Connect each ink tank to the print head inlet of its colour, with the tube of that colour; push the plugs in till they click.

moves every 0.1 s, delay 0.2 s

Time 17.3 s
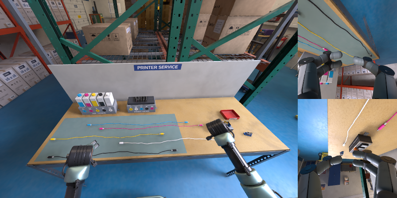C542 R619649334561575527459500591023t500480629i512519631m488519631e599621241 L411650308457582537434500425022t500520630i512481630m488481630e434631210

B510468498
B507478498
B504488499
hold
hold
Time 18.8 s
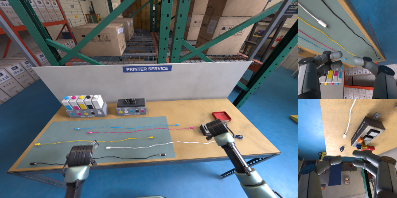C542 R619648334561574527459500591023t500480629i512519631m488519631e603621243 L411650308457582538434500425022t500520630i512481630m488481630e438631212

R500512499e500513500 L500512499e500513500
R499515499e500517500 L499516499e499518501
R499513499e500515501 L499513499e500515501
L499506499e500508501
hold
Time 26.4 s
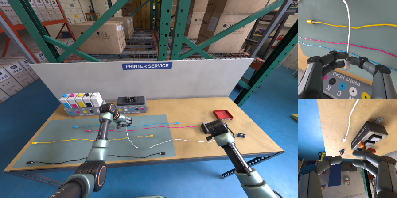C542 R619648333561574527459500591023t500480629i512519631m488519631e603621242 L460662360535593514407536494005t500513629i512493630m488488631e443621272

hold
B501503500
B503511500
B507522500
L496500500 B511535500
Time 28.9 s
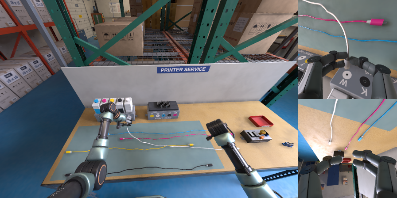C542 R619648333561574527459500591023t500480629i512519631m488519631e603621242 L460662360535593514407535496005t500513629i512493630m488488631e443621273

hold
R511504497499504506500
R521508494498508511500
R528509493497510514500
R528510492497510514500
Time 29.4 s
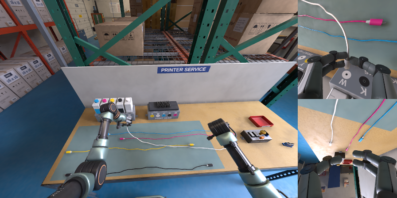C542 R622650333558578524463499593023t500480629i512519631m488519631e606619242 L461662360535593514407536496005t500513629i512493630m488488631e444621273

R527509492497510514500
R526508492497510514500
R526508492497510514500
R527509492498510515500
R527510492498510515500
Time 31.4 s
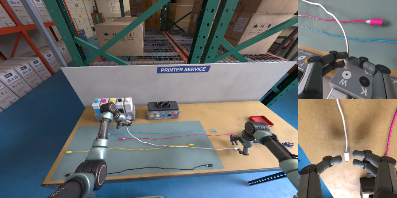C542 R652676323512599499503501600023t500480629i512519631m488519631e626598248 L460662360535593514407535496005t500513629i512493630m488488631e443621273

R499503499
hold
hold
Rt500505500i500496501m500495500
hold
Rm500495500
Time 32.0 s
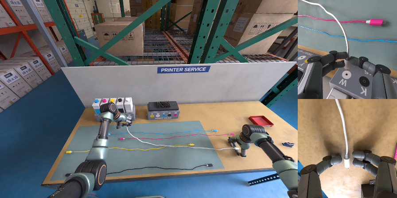C542 R652680323512599499503501600022t500480629i512518630m488519631e623602249 L460662360535593514407535496005t500513629i512493630m488488631e443621273

Rt500503500i500496501m500495500
Rt500503500i500496501m500495500
Rt500503500i500496501m500495500
Rt500498500i500496501m500500499
Ri500496501
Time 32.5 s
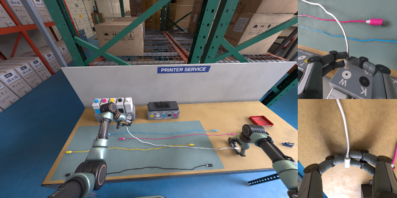C542 R652680323512599499503501600010t500485630i512512630m488512631e623602249 L460662360535593514407535496005t500513629i512493630m488488631e443621273

Ri500496501m500501499
Ri500496501
Rt500501500i500501501
Rt500511495i500494497m500493497
Rt500519488i500488492m500486492
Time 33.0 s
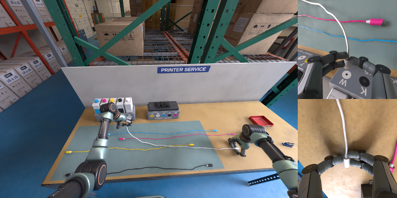C542 R652680323512599499503500600010t500483630i512508630m488513630e623602249 L460662360535593514407535496005t500513629i512493630m488488631e443621273

Rt500524482i500482488m500481488
R497496498t500522483m500481488
R494489499500499500500t500521484
R482483503501495500500
R465481510502488502500t500519487i500483490m500483490
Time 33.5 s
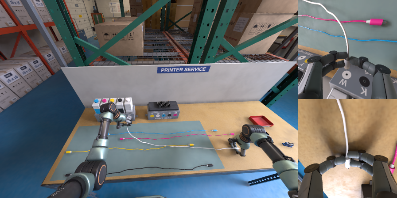C542 R651680323512599499503501600005t500488628i512508629m488512630e623602249 L460662360535593514407535496005t500513629i512493630m488488631e443621273

R451482514503482503500t500516490i500486492m500485492
R447483516504481504500
R447484517504481504500
R448484517503481504500t500517488i500485491m500484491
R448485517503481503500
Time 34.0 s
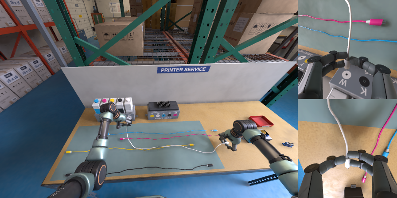C542 R631671329507600506478496597005t500488629i512508630m488511631e623602247 L460662360535593514407535496005t500513629i512493630m488488631e443621273

R446486517504481504500
R447488517504482504500
R447490517503482503500
R447492517503482503500
R447493517504481504500
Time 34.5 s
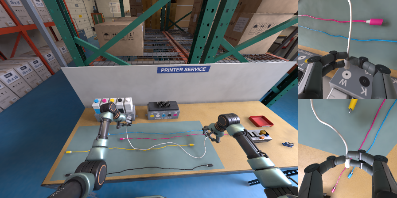C542 R603665339498599513447488584005t500488629i512508630m488511631e613612251 L460662360535593514407535496005t500513629i512493630m488488631e443621273

R450495516504481504500
R451496516503481503500
R451497516503481503500
R450498516504482504500
R449499516504481504500
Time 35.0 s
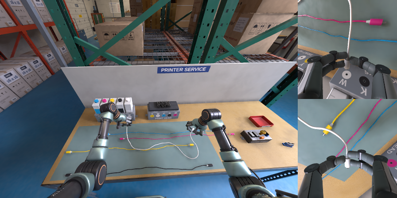C542 R577662348487598516423480560005t500488629i512508630m488511631e593623260 L460662360535593514407535496005t500513629i512493630m488488631e444621273

R449500516504481503500
R448501517504481503500
R448502517504481503500
R448502518503481504500
R447501518503481504500
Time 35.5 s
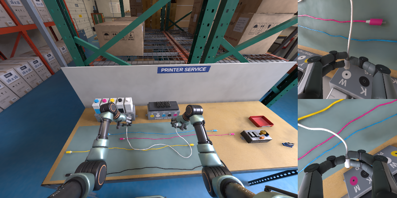C542 R550663357475596516409471530005t500488629i512508630m488511631e571626270 L460662360535593514407535496005t500513629i512493630m488488631e444621273

R448501518504481504500
R448502517504481503500t500518487i500484490m500483490
R459501513503485503500
R480499505502493501500t500520485i500482488m500481488
Rt500522483i500480487m500480487
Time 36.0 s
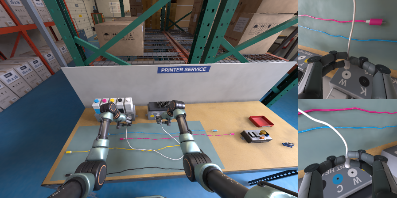C542 R523664367465593510407465495005t500488629i512508630m488511631e552620280 L461662360535593514407535496005t500513629i512493630m488488631e444621273

hold
R502499499t500521484i500482488m500481488
Rt500518487i500484490m500483490
Rt500517489i500486491m500485491
hold
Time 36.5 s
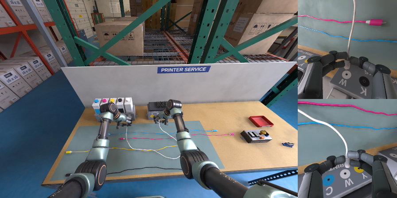C542 R520664368464593510407464492004t500488629i512507630m488511631e549619282 L460662360535593514407536496005t500513629i512493630m488488631e444621273

R500499500 L500499501
R501502505499500500500 L502504509499499500500
R502505511498501500500 L503509519497499500500
R502507515497502500500 L504511525496499499500
R501507515 L504511525496499499500t500482488i500515491m500516491
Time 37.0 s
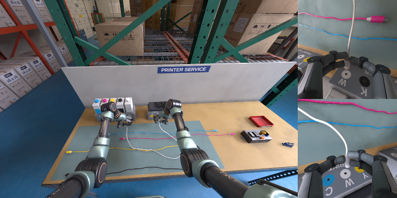C542 R520665370464593510407464493005t500488629i512507630m488511631e550618284 L461664363535593513407536495005t500513629i512493630m488488631e444620275

R500503512499501500500 L502506518t500480486i500517489m500518489
R500500509 L500500510t500479484i500519488m500520488
R500498507 L499498506
R500498507 L500498507t500482487i500516490m500517490
R500498509 L500498510t500483489i500514491m500515491
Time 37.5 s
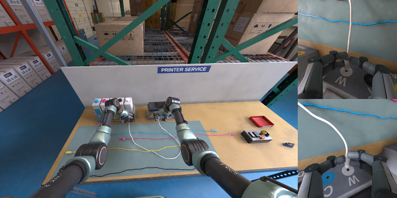C542 R520668376464593507407464496005t500488629i512507630m488511631e551611291 L462668372536593509407536492004t500512629i512493630m488489631e443610286

R500498512 L499498512
R500498515t500519487i500484490m500483490 L499498515t500481487i500516490m500517490
R499498518t500521484i500482488m500481488 L499498518t500479484i500518488m500519488
R499498522t500523483i500481487m500479487 L499498522t500477483i500520487m500521487
R499497524 L499498522
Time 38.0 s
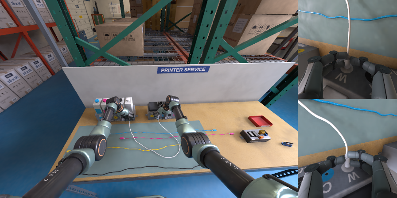C541 R520668382464593507407464496005t500488629i512507630m488511631e551606300 L462668378536593508407536492005t500513629i512493630m488489631e442604295

R499497521i500481487 L498497521
R499497519 L498497519t500477482
R500498513 L499498512
R500499504 L499499504
R500499497 L500499497
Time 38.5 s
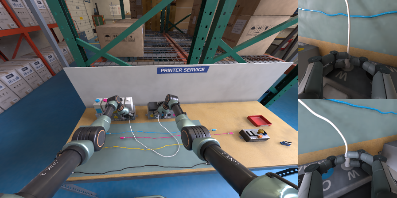C541 R520668385464593506407464496004t500488629i512507630m488511631e551600307 L462668381536593508407536492004t500513629i512494630m488489631e441596303

R500499496 L500499496
hold
hold
R500499499t500523482m500479486 L500499499m500521486
Rt500518487i500487491m500484489 Lt500482487i500514491m500515490
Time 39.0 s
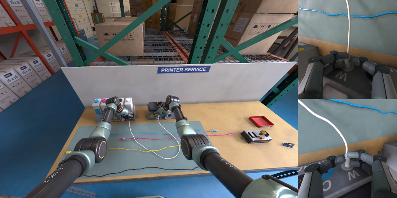C542 R520668380464593508407464496004t500488629i512507630m488511631e551607296 L462668376536593509407536492004t500512629i512493630m488489631e443605291

R500499499t500505496i500500497m500497496 L500499499t500495496i500500497m500503496
Rt500493501i500511500m500506499 Lt500506501i500489500m500493499
Rt500491501i500512500m500508499 Lt500509501i500487500m500492499
R500498498t500491502i500512502m500508500 L500498498t500509501i500487501m500492500
R500493496t500495500i500506501m500505500 L500493496t500505500i500494501m500495500
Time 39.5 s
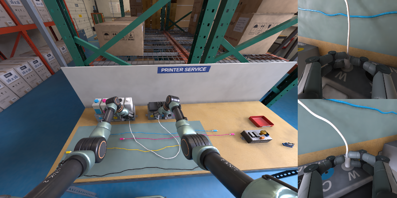C542 R520668380464593508407464495011t500485629i512512629m488514630e551607296 L462668376535593509407536492010t500515629i512489629m488486630e443605291

R501487493t500499499i500502500m500502500 L500486493t500501500m500498501
R507481484500502500500t500501499 L499481484499498501500i500501500
R515479477499505499500i500499500m500499500 L496480476499495501500t500499500i500501500m500501500
R528486479498511498500 L492486478498489502500
R539494486497516497500 L487494484497484503500
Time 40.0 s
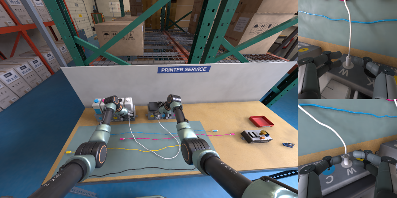C542 R522662375464593508407464497023t500479629i512520630m488520630e551611292 L461662372535593509407535490024t500521630i512480630m488480631e443609287

R545500491496518496500 L485499490496482504500
R547501494496519496500 L484501491496481504500
R547501493497519496500 L484500491497481504500
R546500492497519496500 L484500490497482504500
R545500491497518496500 L484500490497482504500
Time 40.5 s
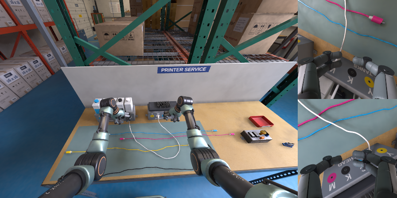C542 R543660370473596513408471527022t500480629i512519630m488519630e561618284 L454660365526596513412529462023t500520630i512481630m488481631e443616279

R546501492497519496500 L483501489496481504500
R544502493497519496500 L484501491497481504500
R543502493497519496500 L485502491497482504500
R543503492497518496500 L485502491497482504500
R544503492497518496500 L484502491497481504500
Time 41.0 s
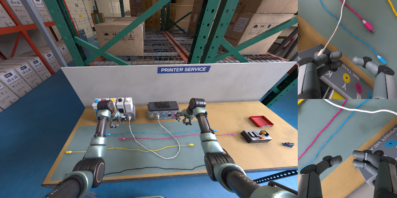C542 R567661367485598514421479558022t500480629i512519630m488519630e575620280 L445661361514598515428520433023t500520630i512481630m488481631e441620275

R546504492497519496500 L483503490497481504500
R548506492497519496500 L483504490496482503500
R548507492497519496500 L482505490497482503500
R547508492497519496500 L482506491497482504500
R546508493497518496500 L483506490497481504500
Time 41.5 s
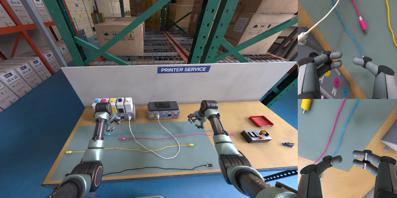C542 R592664363496599512444488582022t500480629i512519630m488519630e588617277 L437663356503599511454511412023t500520630i512481630m488481631e440622272

R546509493497518496500 L484506491496481504500
R545509493497518496500 L483507491496482504500
R546510492497519495500 L482507491497482504500
R546510493497519495500 L483507490497482504500
R541509493497517496500 L485507491497483504500
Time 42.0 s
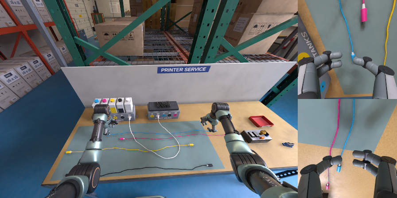C542 R616670360506600506474496596022t500480629i512519630m488519630e597612277 L427667352493600504485503401023t500520630i512481630m488481631e437622271

R526504495498511497500 L490504494498489502500
L495501497
hold
hold
R499499498
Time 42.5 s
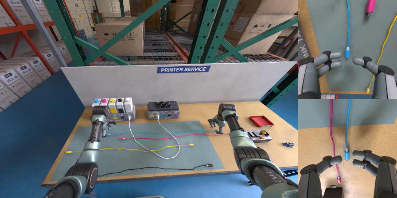C542 R631673357511599500494500600022t500480629i512519630m488519630e600607281 L422669349489599499505500400023t500520630i512481630m488481631e435622270

hold
R500504499500501500500 L500507499
R500513499 L500520499
R499518499501501499500 L500527499500501501500
R499515499501501499500 L500525499
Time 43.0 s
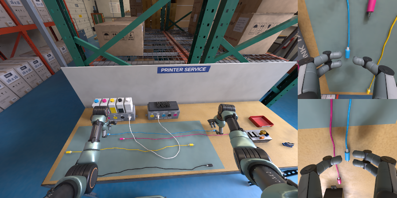C542 R631675357511599500494501600022t500480629i512519630m488519630e600607281 L422671349489599499504500400023t500520630i512481630m488481631e435622271

R500508498 L500515499
hold
Ri500501501
R499500498
hold
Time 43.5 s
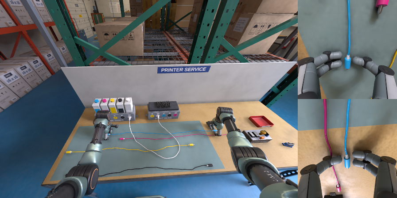C542 R631680358512599501495500600022t500480629i512519630m488519630e599607283 L423680349488599499504500400022t500520630i512481630m488481631e436623270

Rt500505500i500496501m500495500 L499501499t500495500i500504501m500505500
R500501499
Ri500496501 Li500504501m500505500
Rt500503500i500496501m500495500 Lt500497500i500504501m500505500
Rt500503500i500496501m500495500 Lt500497500i500504501m500505500
Lt500497500i500504501m500505500
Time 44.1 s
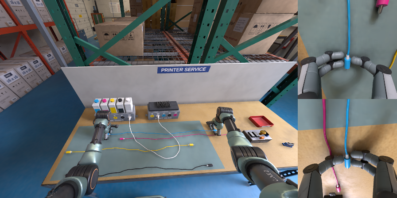C542 R631680358512599501495499600013t500484629i512515629m488515630e598607283 L423680349488599500504500400014t500516630i512485630m488486631e436623270

Rt500498500i500496501m500501500 Lt500502500i500504501m500499500
Ri500496501 L500501499i500504501
Ri500499501 Lt500500499i500499500m500501499
Rt500510495i500496498m500492496 Lt500490494i500505497m500509495
R499501497t500518489i500489493m500484492 Lt500481488i500512493m500516491
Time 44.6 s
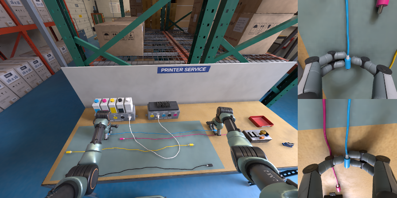C542 R631680358512599501495499600011t500484629i512510630m488513631e598607283 L423680349488599500504500400011t500516630i512490630m488487631e436623270

Rt500523483i500484489m500480487 Lt500477483i500517489m500520487
R497496498t500521484m500480488 L501496498t500479484
R495489498i500484490 L503489499
R489483499500495500500i500483490 L504483501501504500500t500479484i500517490m500520488
R481481501500487500500t500521484m500480488 L504482501501512500500
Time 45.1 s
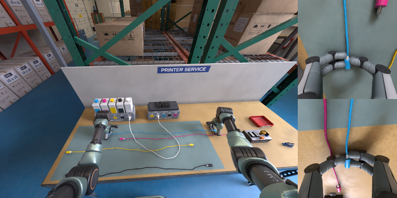C542 R630680357512599501495500600005t500488628i512509628m488511630e598608282 L423680349488599499504500400005t500512628i512491628m488489630e436623270

R475482502500482500500 L504483501500517500500
R472482502500480500500 L505484502499519500500
R472483502500479500500 L505484503500520500500
R472484503500479500500 L505484503500520500500
R472485503500480500500 L505484503500520500500
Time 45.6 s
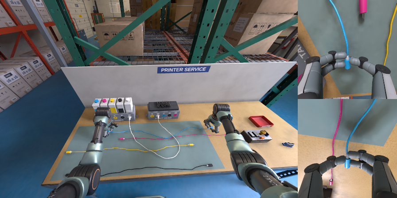C542 R620671359512599504470500595004t500488628i512509629m488511630e598611278 L426671350488599502479500402005t500512628i512491629m488489630e438623270

R471486503500480500500 L505485503500519500500
R471487503499480500500 L505488502500519499500
R471488502499480500500 L505490503500520499500
R471490503500480500500 L505491503500520500500
R473493503500480500500 L505493502500520500500
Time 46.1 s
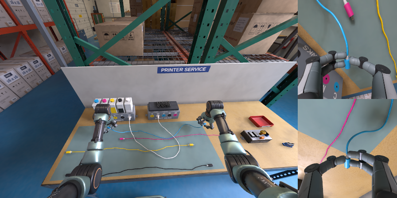C542 R605664361510599507437501578004t500488628i512509629m488511630e593615277 L429664352490599506446500416005t500512628i512491629m488489630e439622270

R474495502500480500500 L505495502500520500500
R474496502500480501500 L504496502500519500500
R473497502500480500500 L504497502500519500500
R474498503500480500500 L504498502500519500500
R473499503500480500500 L505499503500520500500
